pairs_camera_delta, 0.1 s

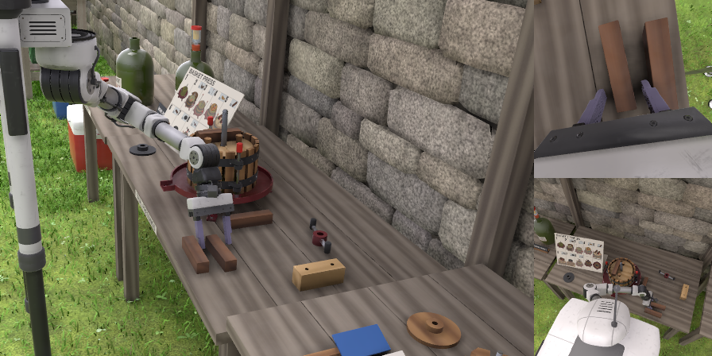R -135 166 1534, 12 99 1, -89 12 -43, 62. Base. Camera 794, 7 -92 -40

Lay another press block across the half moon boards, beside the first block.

grip=-40 | base forward=+0 left=+0 turn_left=+0.0
